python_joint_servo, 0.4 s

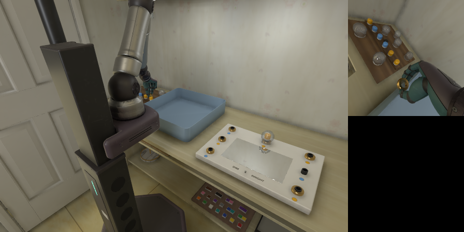R joints -21 39 23 115 62 -21 -59, 443 313 129, 0 1 -100, 89 45 1, 30, tips 14 23 124, 24 67 125, 7 67 125, -10 43 56, -22 41 51. Torso joints 707. Base. Camera -309 -584 606, 64 59 -49, 65 -76 -5
arm.servo_j([-0.370, 0.682, 0.403, 2.001, 1.085, -0.371, -1.037])
arm.gripper.move(0.030)
arm.move_thumb(0.014, 0.023, 0.124)
arm.move_index(0.024, 0.067, 0.125)
arm.move_middle(0.007, 0.067, 0.125)
arm.move_ring(-0.010, 0.043, 0.056)
arm.move_little(-0.022, 0.041, 0.051)
torso.move(0.707)
base.move(0.000, 0.000, 0.000)

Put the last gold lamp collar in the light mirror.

arm.servo_j([0.014, 0.601, 0.508, 2.240, 0.691, -0.388, -0.786])
arm.gripper.move(0.014)
arm.move_thumb(0.015, 0.035, 0.121)
arm.move_index(0.023, 0.060, 0.123)
arm.move_middle(0.007, 0.062, 0.123)
arm.move_little(-0.021, 0.041, 0.051)
